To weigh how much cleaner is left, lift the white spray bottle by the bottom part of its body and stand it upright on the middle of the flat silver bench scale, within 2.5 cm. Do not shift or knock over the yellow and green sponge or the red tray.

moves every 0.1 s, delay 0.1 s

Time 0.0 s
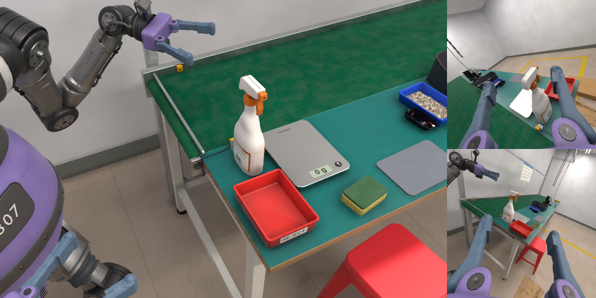C545 R458619315557507582582498443100e365663250 L488611439591508460459513410100e384666454

hold
L501503501500501500500
L502509503500502501500
L504518507501505503500
L507528511502508505500
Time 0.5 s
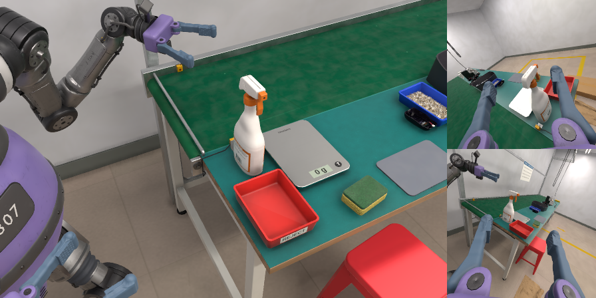C545 R458619315557507582582498443100e365663250 L489615441589510456455513411100e383665454

L509534512503512506500
L509536512504514507500
L509535512504514508500
L508533510504515508500
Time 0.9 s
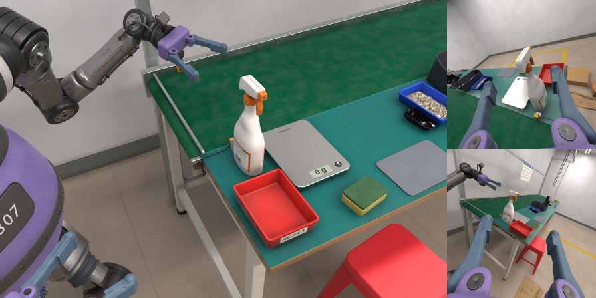C545 R458619315557507582582498443100e365663250 L493630446577521440437512423100e385662461

L508532509503515508500
L508533509503514508500
L508534508504514508500
L509536508504515508500
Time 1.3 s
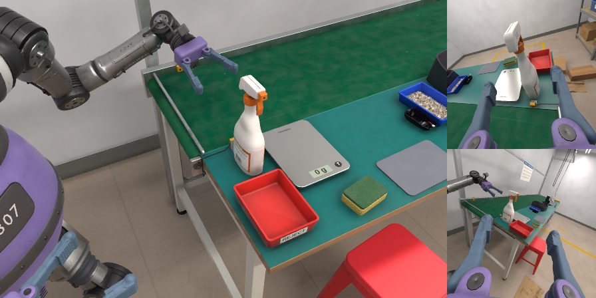C545 R458619315557507582582498443100e365663250 L497645450558533426420507440100e393657469

L510539506504514508500
L511541504504512507500
L511538501503509505500
L510531497502504503500
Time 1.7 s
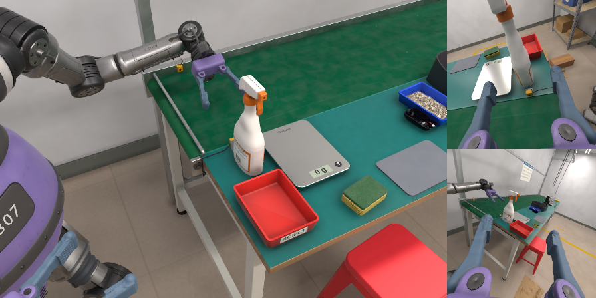C545 R458619315557507582582498443100e365663250 L502663452539541418410501457100e404653474

L507522495
L504513494
L502506496
hold
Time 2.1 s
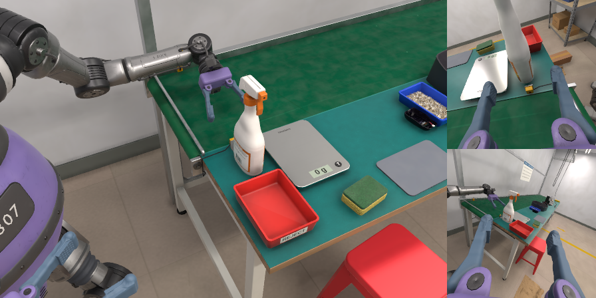C545 R458619315557507582582498443100e365663250 L504670449538542418409500458100e406654472

hold
L500500500
L502502496
L505505491
L508509484e506507491
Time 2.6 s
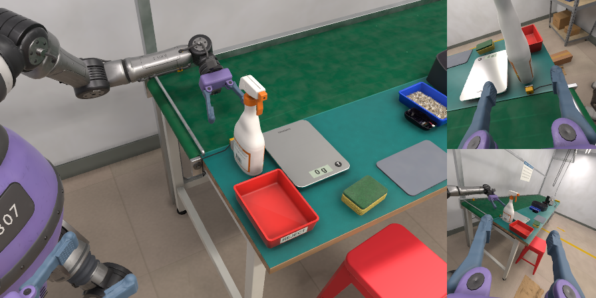C545 R458619315557507582582498443100e365663250 L504670448539542418410500457100e406654472

L511513477
L514514473
L514515471
L513514473
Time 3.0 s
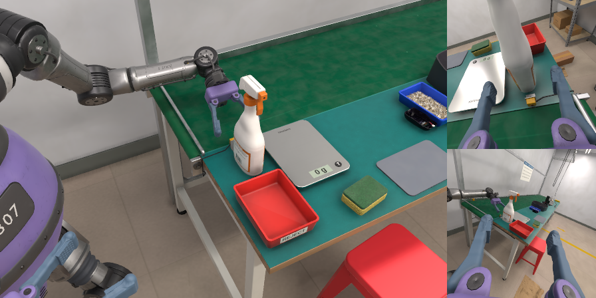C545 R458619315557507582582498443100e365663250 L510676438538542418409500458100e410658466

L511512476
L509510480500500500500
L508508484
L506506490
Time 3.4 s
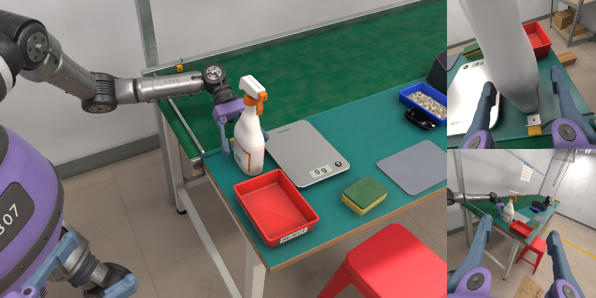C545 R458619315557507582582498443100e365663250 L514681427538542418409500458100e414660462

L503503494
L501502497
hold
L500500500
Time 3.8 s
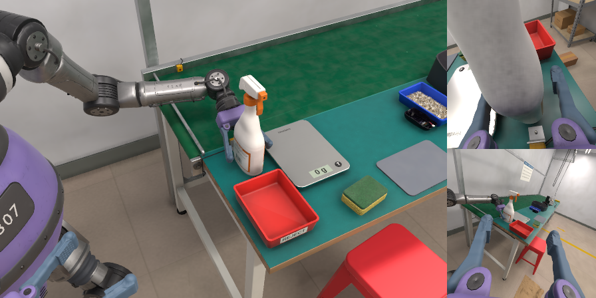C545 R458619315557507582582498443100e365663250 L515683425538542418409500458100e415661461

L500499500500500500460
L500500500500500500460
L500500500500500500460
L500500500500500500461
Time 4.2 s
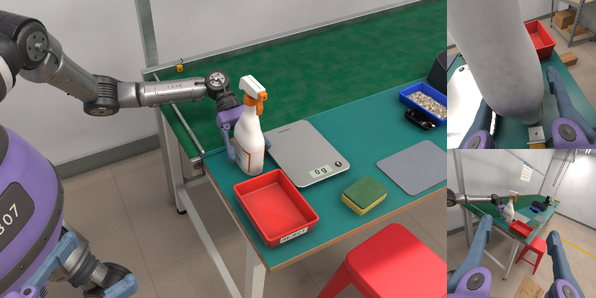C545 R458619315557507582582498443100e365663250 L515683425538542418409500458063e415661461

hold
hold
hold
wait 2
L501500501500500500490
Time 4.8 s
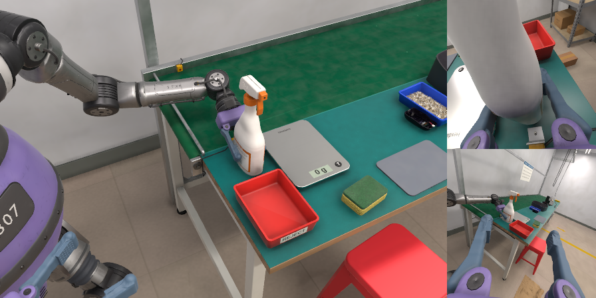C545 R458619315557507582582498443100e365663250 L515683425538542418409500458056e415661461

hold
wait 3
L501496501
L501492501
L500483501
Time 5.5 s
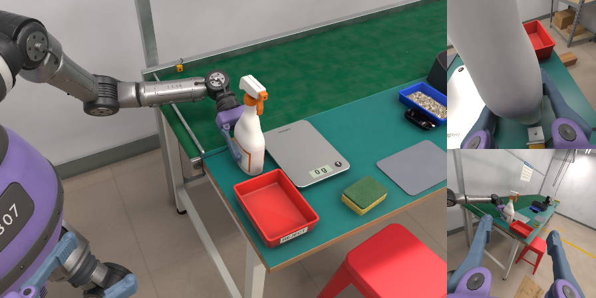C545 R458619315557507582582499443100e365663250 L515682425538543418409499458056e415661462

L499477500
L499474500e501497503
L500475501e502498503
L500480500e502497504
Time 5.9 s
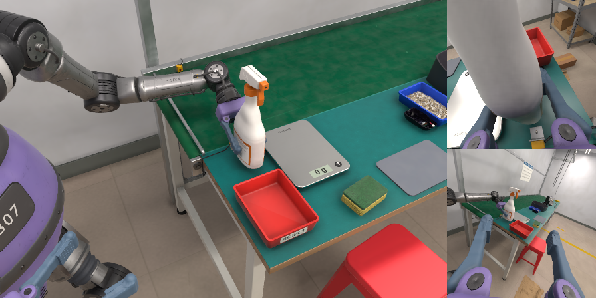C545 R458619315557507582582498443100e365663250 L515673425538543418409500458056e415659464

L500486500
hold
hold
L499498500
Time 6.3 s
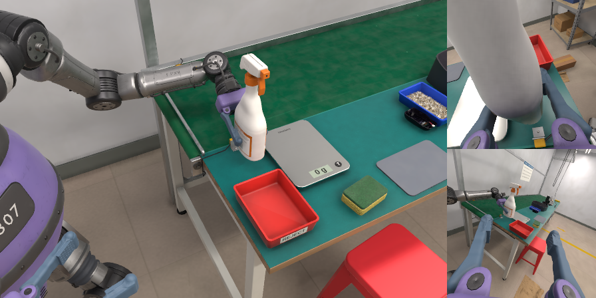C545 R458619315557507582582498443100e365663250 L515669425538543418409500458056e415658465

hold
L500498500
L503498501
L508498502500498500500
L515498503500496500500
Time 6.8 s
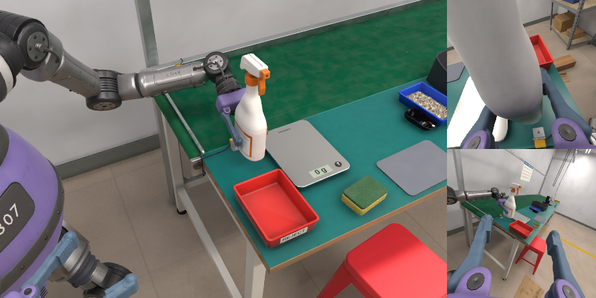C545 R458619315557507582582498443100e365663250 L517669425539542418410500457056e417658464

L522498504500494499500
L529498506500491499500
L534497508500487500500
L536497508500485500500
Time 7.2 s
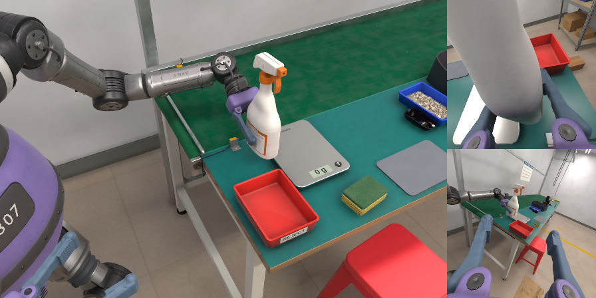C545 R458619315557507582582498443100e365663250 L528669427548542423415500447056e423657463

L537497508500485499500
L535498507500486499500e518501489
L533498507500488499500e518500488
L528500506500490500500
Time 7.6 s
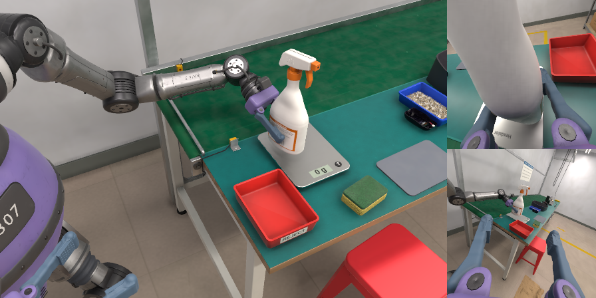C545 R458619315557507582582499443100e365663250 L544669430563542435428499430056e431657458

L523504505501493500500
L514511503
L507515502500499499500
L502514501
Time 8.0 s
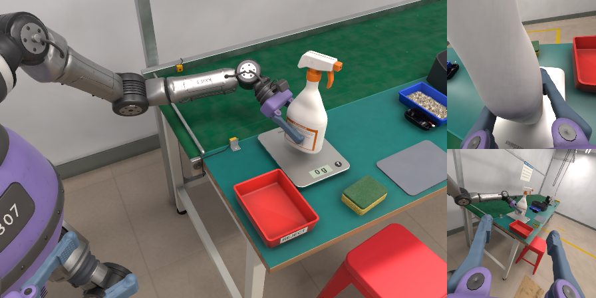C545 R458619315557507582582498443100e365663250 L553673432568543440434500425056e436656455

L500510500
L499507500
L499504500
L499502500
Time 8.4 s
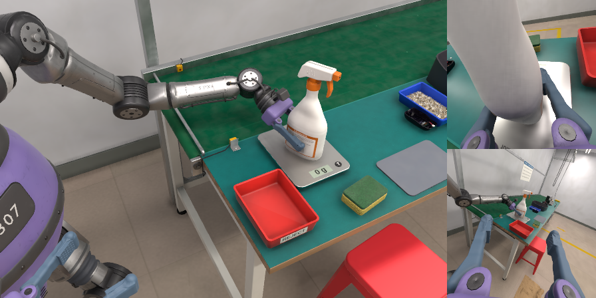C545 R458619315557507582582498443100e365663250 L554678432568542440434500425056e437657454

hold
hold
L500499500
hold
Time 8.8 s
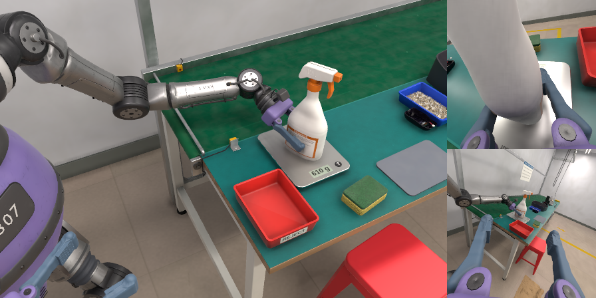C545 R458619315557507582582498443100e365663250 L554678432568542440434500425056e437657454

hold
hold
L500500500500500500540
L500500500500500500540
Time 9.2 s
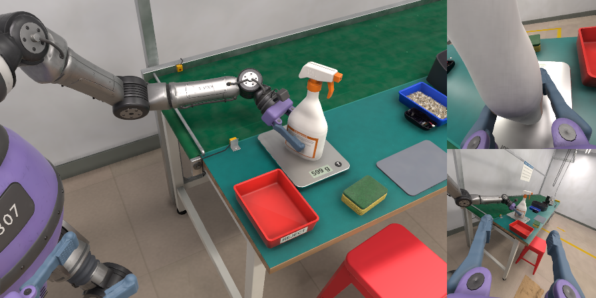C545 R458619315557507582582498443100e365663250 L554678432568542440434500425056e437657454

L500500500500500500540
L500500500500500500534
hold
hold
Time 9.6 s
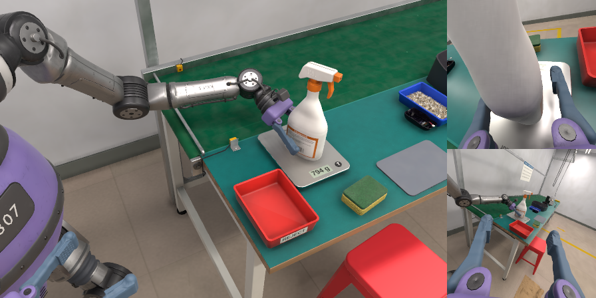C545 R458619315557507582582498443100e365663250 L554678432568542440434500425100e437657454

L499500501
L496501503
L492499507
L486494511
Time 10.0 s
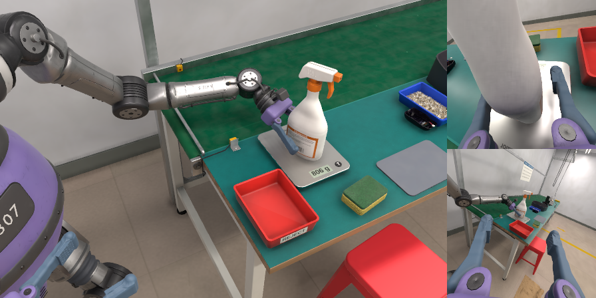C545 R458619315557507582582498443100e365663250 L552678433568542440434500425100e435657455

L481488515
L476484520
L473482523
L471480525e475497517
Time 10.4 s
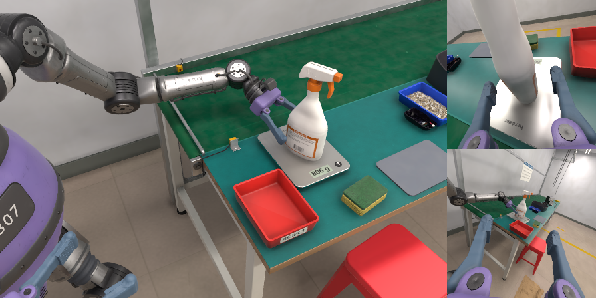C545 R458619315557507582582498443100e365663250 L543672441569542441435500424100e425657463

L471478525e476497515
L472476524e478495515
L475476522e481494514
L479478518e485494511
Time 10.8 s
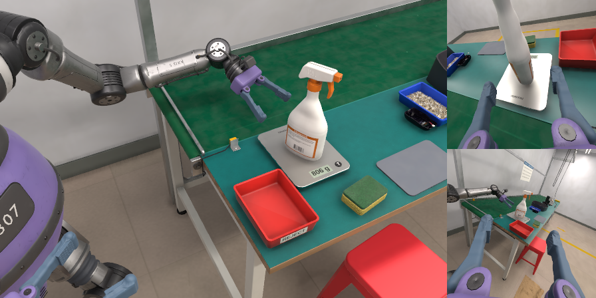C545 R458619315557507582582498443100e365663250 L531662452569542441435500424100e415655469

L485482513
L491487508
L495493504
L498498502
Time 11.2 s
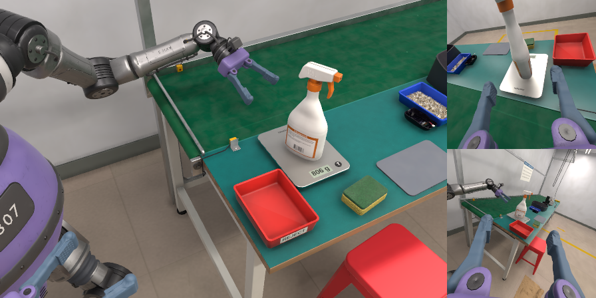C545 R458619315557507582582498443100e365663250 L525655457569542441434500425100e411653472

hold
hold
hold
hold
